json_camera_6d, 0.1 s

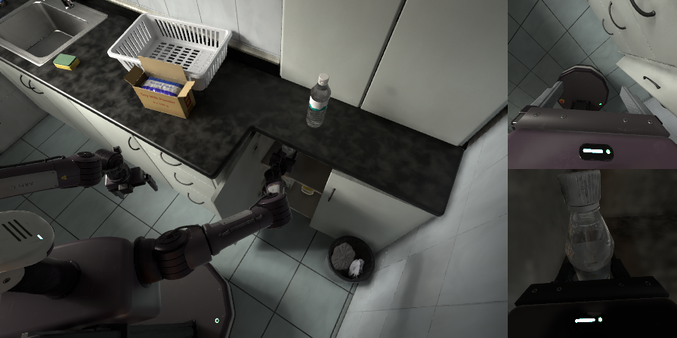R 169 -85 1304, 42 -59 69, 90 35 -25, 58. L -411 80 973, 5 48 88, 97 -23 6, 110. Camera 1665, -6 -48 -88
{"right": {"position": [0.169, -0.085, 1.304], "rotation": [0.092, -0.727, -0.681, 0.903, 0.348, -0.250], "gripper": 0.058}, "left": {"position": [-0.411, 0.080, 0.973], "rotation": [-0.228, -0.848, 0.478, 0.972, -0.226, 0.063], "gripper": 0.110}}

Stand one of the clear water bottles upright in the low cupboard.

{"right": {"position": [0.171, -0.088, 1.304], "rotation": [0.093, -0.725, -0.683, 0.904, 0.349, -0.248], "gripper": 0.046}, "left": {"position": [-0.412, 0.080, 0.972], "rotation": [-0.228, -0.849, 0.477, 0.972, -0.227, 0.062], "gripper": 0.110}}
